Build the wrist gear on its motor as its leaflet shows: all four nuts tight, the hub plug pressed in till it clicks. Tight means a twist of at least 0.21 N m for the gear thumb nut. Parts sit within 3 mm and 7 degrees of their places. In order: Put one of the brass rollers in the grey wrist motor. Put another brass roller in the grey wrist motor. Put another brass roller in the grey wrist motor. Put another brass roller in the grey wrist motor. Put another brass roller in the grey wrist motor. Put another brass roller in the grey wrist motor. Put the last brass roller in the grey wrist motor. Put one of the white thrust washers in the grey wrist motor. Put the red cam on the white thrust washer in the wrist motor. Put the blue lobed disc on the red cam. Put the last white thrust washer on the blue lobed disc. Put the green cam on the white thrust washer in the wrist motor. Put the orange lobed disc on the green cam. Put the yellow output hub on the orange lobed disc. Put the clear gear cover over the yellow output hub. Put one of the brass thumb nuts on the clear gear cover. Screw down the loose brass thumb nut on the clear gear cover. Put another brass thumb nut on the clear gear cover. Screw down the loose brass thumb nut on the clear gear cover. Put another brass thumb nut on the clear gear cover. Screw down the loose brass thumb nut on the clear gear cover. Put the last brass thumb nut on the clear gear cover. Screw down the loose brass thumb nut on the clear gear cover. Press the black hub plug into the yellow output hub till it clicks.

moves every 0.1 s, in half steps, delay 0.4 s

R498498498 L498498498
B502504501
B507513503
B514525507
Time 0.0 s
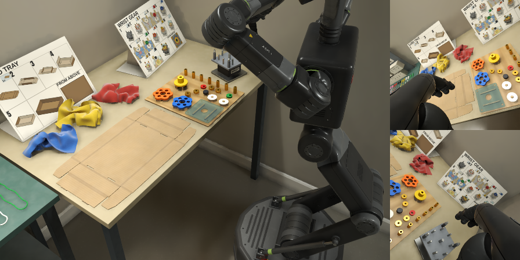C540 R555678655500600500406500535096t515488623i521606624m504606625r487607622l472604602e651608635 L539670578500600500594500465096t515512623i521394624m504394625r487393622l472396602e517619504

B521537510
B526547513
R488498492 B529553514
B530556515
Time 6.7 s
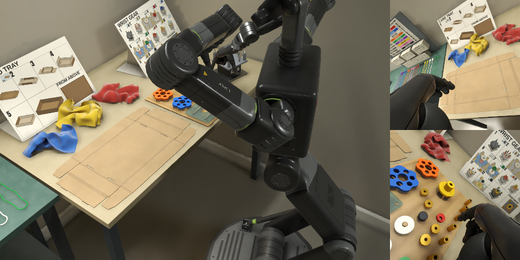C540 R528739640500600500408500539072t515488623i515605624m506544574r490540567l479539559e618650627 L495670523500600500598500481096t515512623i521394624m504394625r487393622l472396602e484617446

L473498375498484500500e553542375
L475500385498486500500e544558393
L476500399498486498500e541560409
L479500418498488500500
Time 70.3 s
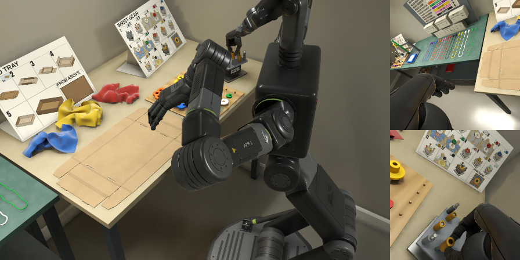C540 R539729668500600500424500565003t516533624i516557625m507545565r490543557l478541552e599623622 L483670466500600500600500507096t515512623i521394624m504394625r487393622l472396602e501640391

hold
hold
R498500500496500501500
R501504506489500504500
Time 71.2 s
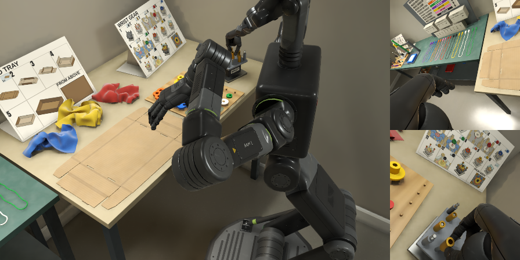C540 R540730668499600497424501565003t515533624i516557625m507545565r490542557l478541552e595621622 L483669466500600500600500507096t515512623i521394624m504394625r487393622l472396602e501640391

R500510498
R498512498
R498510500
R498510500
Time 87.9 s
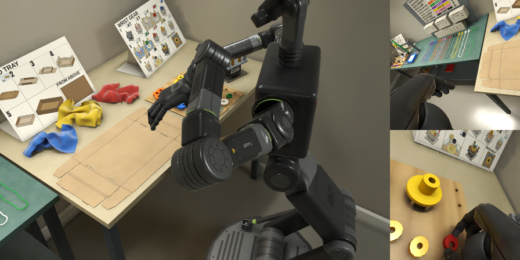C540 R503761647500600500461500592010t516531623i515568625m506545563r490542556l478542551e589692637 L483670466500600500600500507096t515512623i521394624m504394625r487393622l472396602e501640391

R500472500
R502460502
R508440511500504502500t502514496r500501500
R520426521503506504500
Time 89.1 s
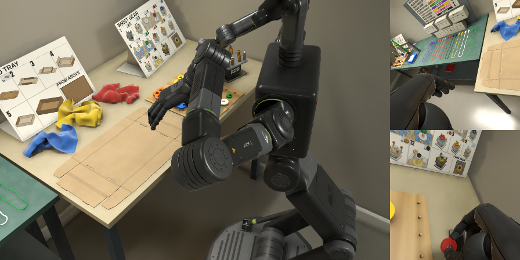C540 R516735660495600505470494595006t515532624i516561624m506544563r490543556l478542551e597658638 L483669466500600500600500507096t515512623i521394624m504394625r487393622l472396602e501640391

R542512543507510503500
R525522526504506501500
R508516511
R501506504502502500500
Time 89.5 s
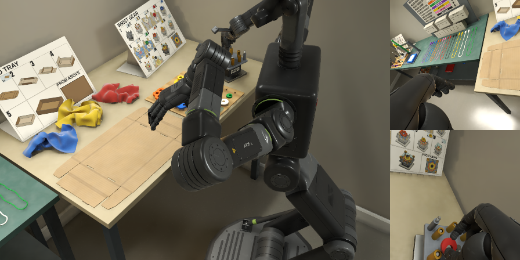C540 R533730677490599511482487597006t515532624i516561624m506544563r490543556l478542551e603639630 L483669466500600500600500507096t515512623i521394624m504394625r487393622l472396602e501640391

R498498498502502500500
hold
R498498498
hold
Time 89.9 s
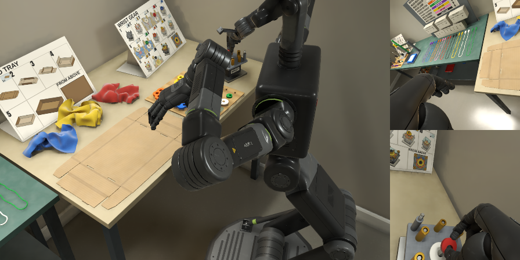C540 R536733681489599513484485598006t515532624i516561624m506544563r490543556l478542551e604640631 L483669466500600500600500507096t515512623i521394624m504394625r487393622l472396602e501640391

R498500500500498500500
R498502502498486500500
R499502504496476501500t503516495i501488497
R499502504498482500500t501515496i501487496
R499506504
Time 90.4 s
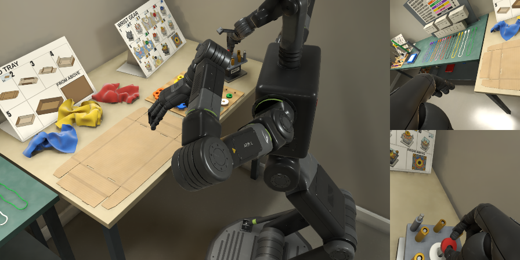C540 R536733681490598514485484598006t515532624i516561624m506544563r490543556l478542551e604641631 L483669466500600500600500507096t515512623i521394624m504394625r487393622l472396602e501640391

R497506505
R498500500
R498498500
hold
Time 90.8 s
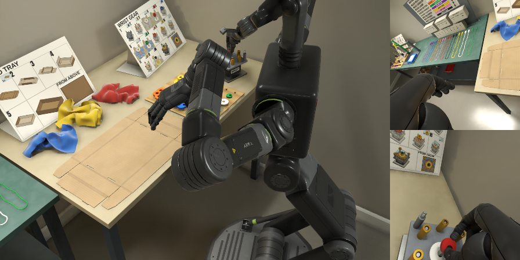C540 R536734681488599511474486596006t516531624i516560624m506544563r490543556l478542551e604639630 L483669466500600500600500507096t515512623i521394624m504394625r487393622l472396602e501640391

R498498500
hold
hold
R498494502
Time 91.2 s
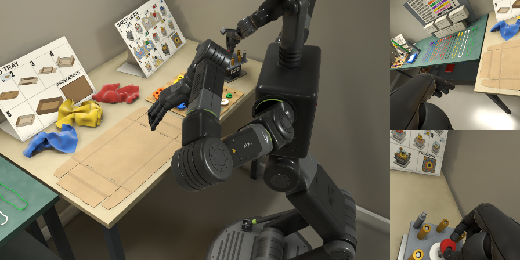C540 R536734681488599511474486596006t515530625i516559624m506544563r490543556l478542551e604640630 L483670466500600500600500507096t515512623i521394624m504394625r487393622l472396602e501640391

R498490502
R498490500498510500500
R498490498498518502500
R498494498498516502500
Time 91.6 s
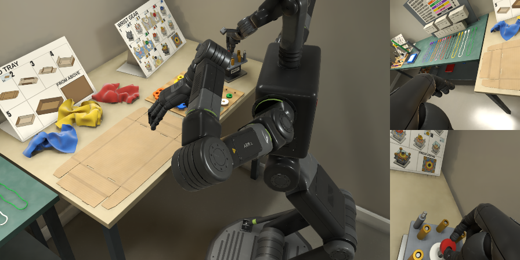C540 R536734681488599511474486596006t515530625i516559624m506544563r490543556l478542551e604640630 L483669466500600500600500507096t515512623i521394624m504394625r487393622l472396602e501640391

hold
hold
hold
hold
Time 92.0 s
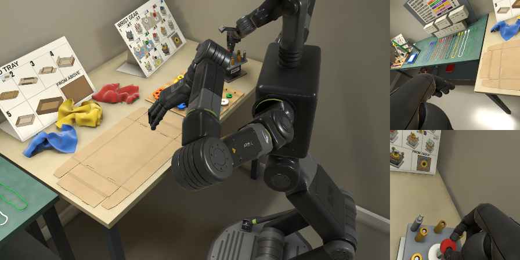C540 R536733682487599511483487598006t514531624i516559624m506544563r490543556l478542551e604639630 L483669466500600500600500507096t515512623i521394624m504394625r487393622l472396602e501640391

R495498497
hold
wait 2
R498500500495500497500
R497504505486502492500
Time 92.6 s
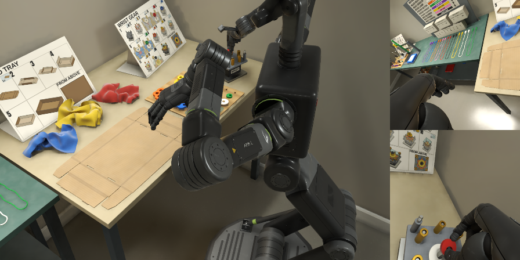C540 R536733681487599511483487598006t514531624i516559624m506544563r490543556l478542551e604640630 L483669466500600500600500507096t515512623i521394624m504394625r487393622l472396602e501640391

R495504507484504493500t503516494m500501500
R494506503
R496506501
R498498500
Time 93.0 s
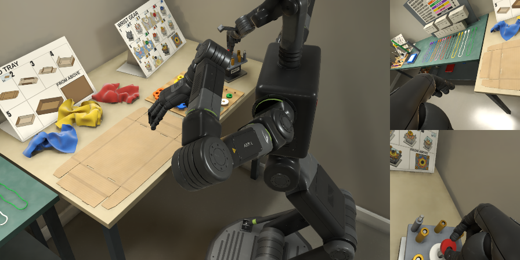C540 R536733681489599509483490598006t514531624i516559624m506544563r490543556l478542551e604639630 L483669466500600500600500507096t515512623i521394624m504394625r487393622l472396602e501640391

R498500498
hold
hold
hold
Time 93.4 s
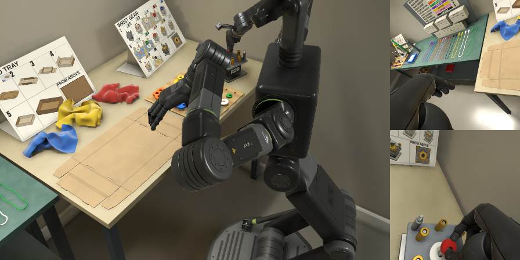C540 R536734682491600503485496599006t514531624i516559624m506545563r490543556l478542551e601639631 L483670465500600500600500507096t515512623i521394624m504394625r487393622l472396602e501640391

hold
R498500498
R498496498500496500500
R495494497502480498500
R495492497505464495500
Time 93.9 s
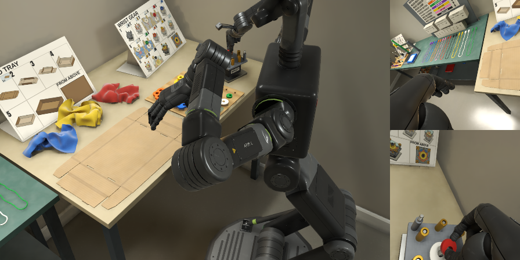C540 R536734682491600503485496599006t514531624i516559624m506545563r490543556l478542551e602639631 L483669466500600500600500507096t515512623i521394624m504394625r487393622l472396602e501640391

R497494496505470495500t502516495
hold
hold
hold
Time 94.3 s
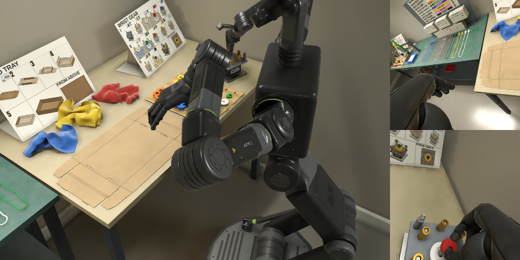C540 R536733682492600503476495597006t514531624i516559624m506545563r490543556l478542551e602638630 L483669466500600500600500507096t515512623i521394624m504394625r487393622l472396602e501640391

R498498500498500498500
R496500503489504494500
R494502503482510491500
R492504501486508492500
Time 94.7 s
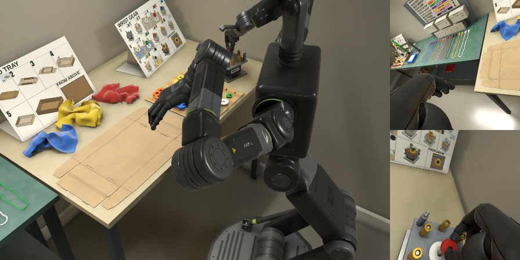C540 R536733681493600504467494594006t514531624i516559624m506545563r490543556l478542551e602637630 L483669466500600500600500507096t515512623i521394624m504394625r487393622l472396602e501640391

R494504499
R496504501498500500500
R498502502498500500500
R497504505493500493500
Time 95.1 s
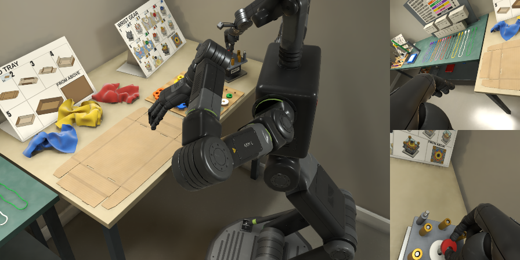C540 R535733682497600496470503595006t514531624i516559624m506545563r490543556l478542551e598635630 L483669466500600500600500507096t515512623i521394624m504394625r487393622l472396602e501640391

R495504505488500488500
R493506505483500485500
R493508505481500485500e482520513
R494510503
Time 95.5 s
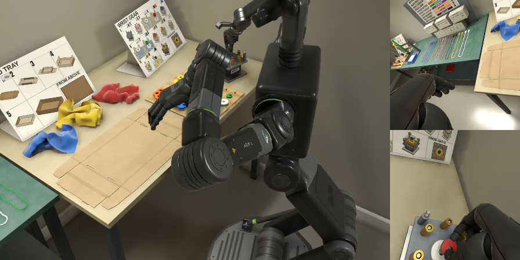C540 R535734682499600493471507595007t514530624i516559624m506545563r490543556l478542551e596636631 L483669466500600500600500507096t515512623i521394624m504394625r487393622l472396602e501640391

R498514500495500497500
R500498498502500500500
R500496498
hold
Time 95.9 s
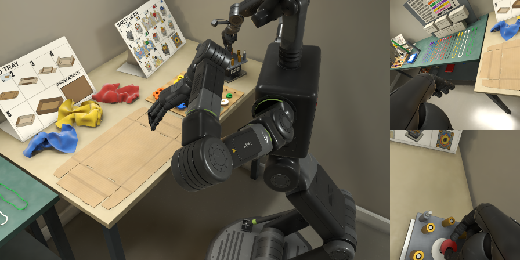C540 R534735683508598482472520594007t514530624i516558624m506545563r490543556l478542551e593639633 L483669466500600500600500507096t515512623i521394624m504394625r487393622l472396602e501640391

hold
R498498500500500500500
hold
R498498500498500500500
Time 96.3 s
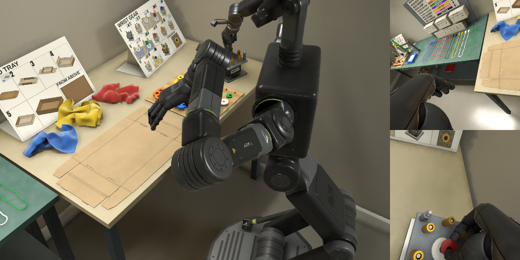C540 R535735683508598482472520594007t514530624i516559624m506545563r490543556l478542551e593638633 L483670466500600500600500507096t515512623i521394624m504394625r487393622l472396602e501640391

R498494500
R502490498505510505500
R507488495515532516500e518486489
R511488492522550522500e539502491
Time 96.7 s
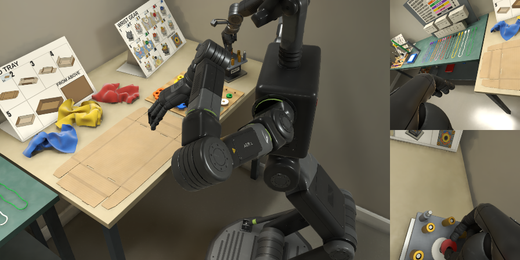C540 R535735683508598482472520594007t514530624i516559624m506545563r490543556l478542551e593639633 L483670466500600500600500507096t515512623i521394624m504394625r487393622l472396602e501640391

R507492493518538519500e534512496
hold
R498500500502504502500
hold
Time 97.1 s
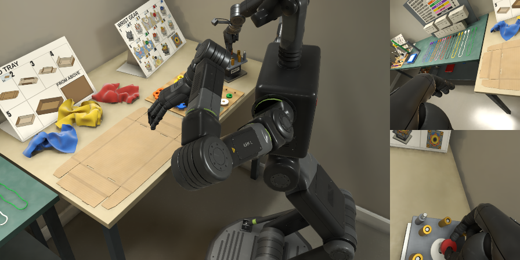C540 R536734682497599489490511599006t514531624i516559624m506545563r490543556l478542551e597637632 L482670466500600500600500507096t515512623i521394624m504394625r487393622l472396602e501640391

hold
hold
hold
hold
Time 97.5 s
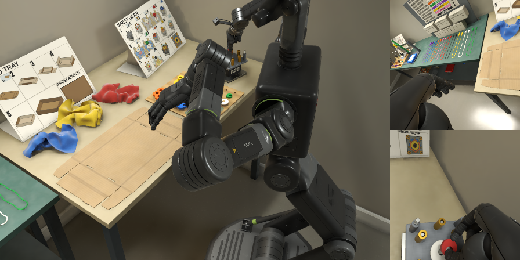C540 R536733682492599494496506600006t514531624i516559624m506545563r490543556l478542551e599638632 L483669466500600500600500507096t515512623i521394624m504394625r487393622l472396602e501640391

R502498498500500498500
hold
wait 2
R498500498498502502500
R500502498497504507500
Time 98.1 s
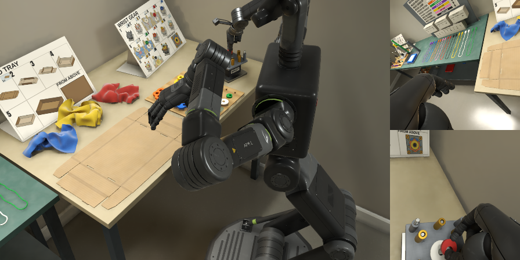C540 R536733682492599493497506600006t514531624i516559624m506545563r490543556l478542551e598638632 L483669466500600500600500507096t515512623i521394624m504394625r487393622l472396602e501640391

R500504498497506509500
R500504498
R498506500
R496504501
R494504503497500496500
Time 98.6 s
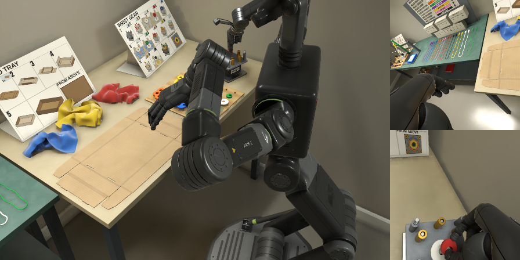C540 R536734682489599492499508600006t514531624i516559624m506545563r490543556l478542551e599638631 L483669466500600500600500507096t515512623i521394624m504394625r487393622l472396602e501640391

R498498500500500500500
hold
hold
hold
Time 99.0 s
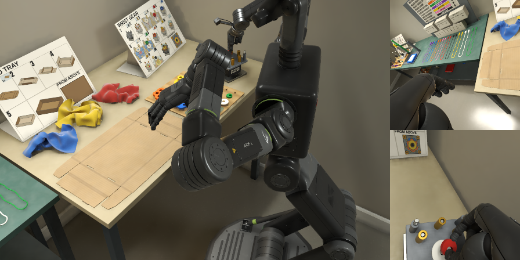C540 R536735682488599492499508600006t513531624i516559624m506545563r490543556l478542551e599639632 L483669466500600500600500507096t515512623i521394624m504394625r487393622l472396602e501640391

hold
hold
R498494500
R496490501502494498500
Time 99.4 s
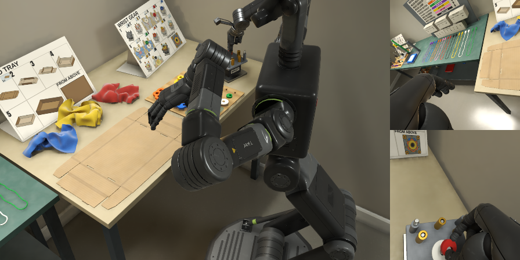C540 R536735682488599492499508600006t513531624i516559624m506545563r490543556l478542551e599639632 L483670466500600500600500507096t515512623i521394624m504394625r487393622l472396602e501640391

R494488499505462493500
R491490497508434490500
R494494499507446493500
R496498499504476497500
R498498498
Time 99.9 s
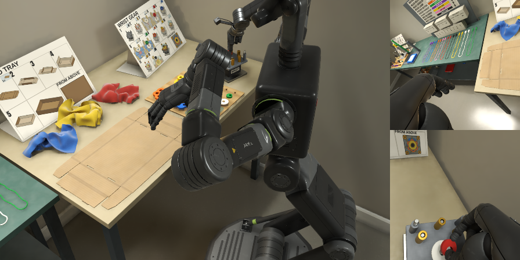C540 R536734682489599492495508600006t513530624i516559624m506545563r490543556l478542551e599638631 L483669466500600500600500507096t515512623i521394624m504394625r487393622l472396602e501640391

hold
hold
R498500498500502498500
R498502498501504494500
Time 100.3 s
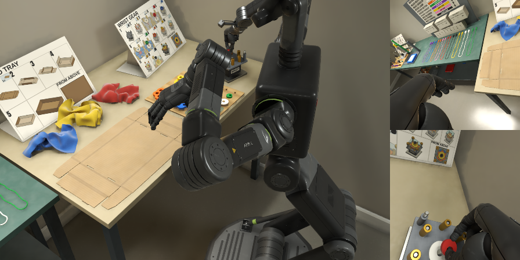C540 R535733683495600493466505594006t513531624i516559624m506545563r490543556l478542551e599636630 L483669466500600500600500507096t515512623i521394624m504394625r487393622l472396602e501640391

R497504496501506492500
R495506497
R496506499
R494506501
R498500498
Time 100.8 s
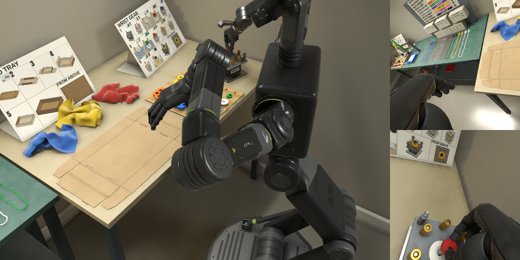C540 R536733683497600494467505594006t513531624i516559624m506545563r490543556l478542551e599636630 L483669466500600500600500507096t515512623i521394624m504394625r487393622l472396602e501640391

hold
hold
hold
R498500498
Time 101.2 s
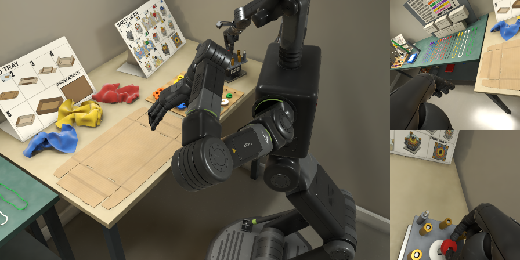C540 R535734682499600494469506595006t512531624i516559624m506545563r490543556l478542551e598637631 L483669465500600500600500507096t515512623i521394624m504394625r487393622l472396602e501640391

hold
hold
R498498498
R498496498496508499500
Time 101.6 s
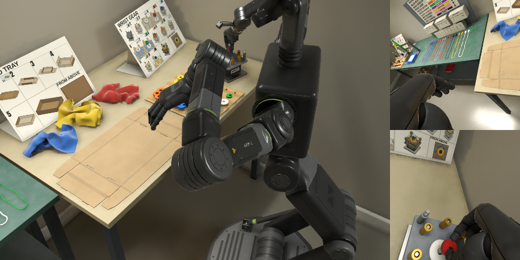C540 R536734682499600494469506595006t512531624i516559624m506545563r490543556l478542551e598637631 L483670466500600500600500507096t515512623i521394624m504394625r487393622l472396602e501640391

R498496500492524499500
R498496502490530500500
R500498500
hold
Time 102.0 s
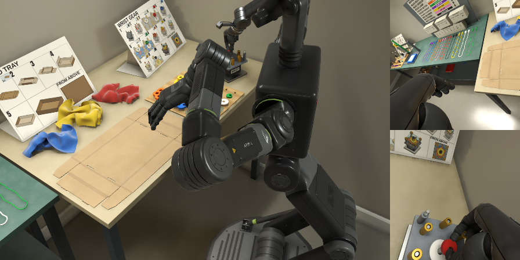C540 R536734682499600494469506595006t512531624i516559624m506545563r490543556l478542551e598637631 L483669466500600500600500507096t515512623i521394624m504394625r487393622l472396602e501640391

hold
hold
hold
hold
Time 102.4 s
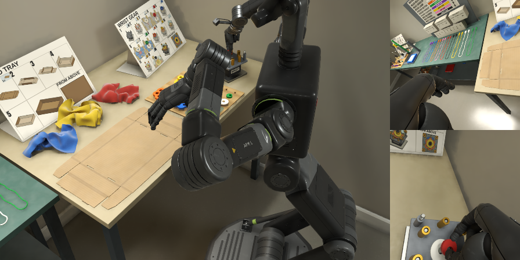C540 R536734682498599488483511598006t513531624i516559624m506545563r490543556l478542551e598638632 L483669466500600500600500507096t515512623i521394624m504394625r487393622l472396602e501640391

hold
R496496501
hold
R498498498
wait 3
R497498496500502498500
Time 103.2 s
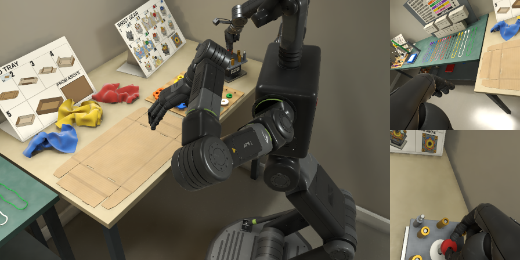C540 R536733683498599488483511598006t513531624i516559624m506545563r490543556l478542551e598638632 L483669466500600500600500507096t515512623i521394624m504394625r487393622l472396602e501640391

R497500496
R497504496
R498504498
R496502501
R494502503495500497500
R495504505488500492500
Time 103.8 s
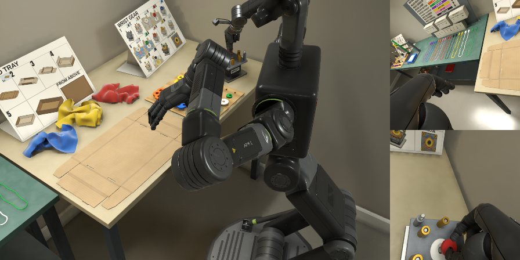C540 R536734682499599488484511598006t513531624i516559624m506545563r490543556l478542551e597638632 L483669466500600500600500507096t515512623i521394624m504394625r487393622l472396602e501640391

R495506505483500487500
R494506503481500485500
R494506501485500486500
R496508501
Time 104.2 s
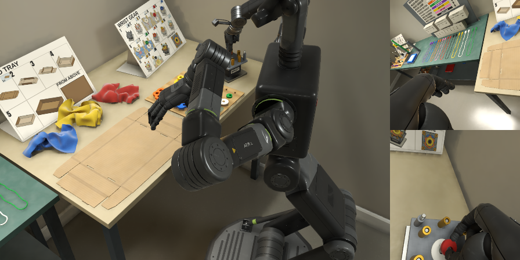C540 R535734682499599487484513598006t513531624i516559624m506545563r490543556l478542551e597639633 L483669466500600500600500507096t515512623i521394624m504394625r487393622l472396602e501640391

R498506498
hold
R500498498
hold
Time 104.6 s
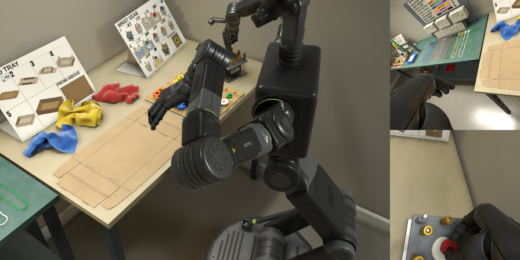C540 R535736683509596475486526596006t513531624i516559624m506545563r490543556l478542551e595647636 L483669466500600500600500507096t515512623i521394624m504394625r487393622l472396602e501640391

hold
R498498498
hold
hold
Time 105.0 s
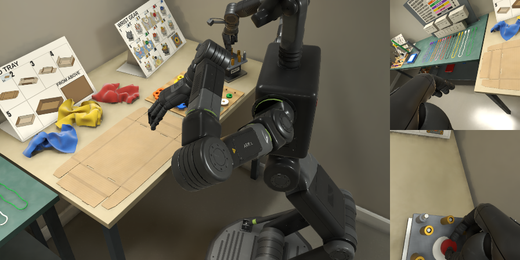C540 R535737683509596475486526596006t513531624i516559624m506545563r490543556l478542551e595647636 L483670466500600500600500507096t515512623i521394624m504394625r487393622l472396602e501640391

Rt502512496i501492497
R498496498t501504499i501497499
Rt500499500i500501500
R498492498t500498500i500501500
